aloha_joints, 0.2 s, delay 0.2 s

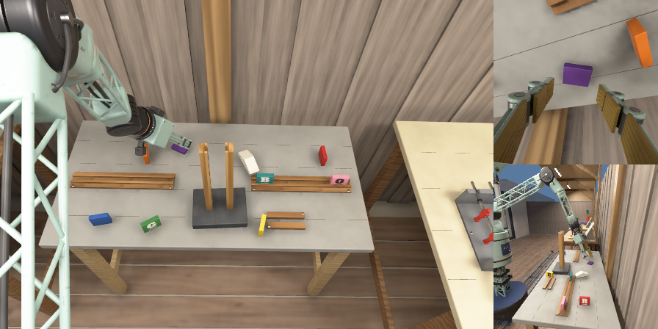R joints -5 58 98 -101 17 130, 991 -6 72, 47 -24 -85, 46 89 0, 78. Torso joints 155. Base. Camera 232 -202 1017, 57 -4 -82, -2 -100 4
[-0.095, 1.009, 1.713, -1.767, 0.298, 2.277, 0.44, 0.155, 0.000, 0.000, 0.000]

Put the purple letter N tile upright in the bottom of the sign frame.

[-0.093, 1.025, 1.707, -1.810, 0.298, 2.320, 0.44, 0.155, 0.000, 0.000, 0.000]
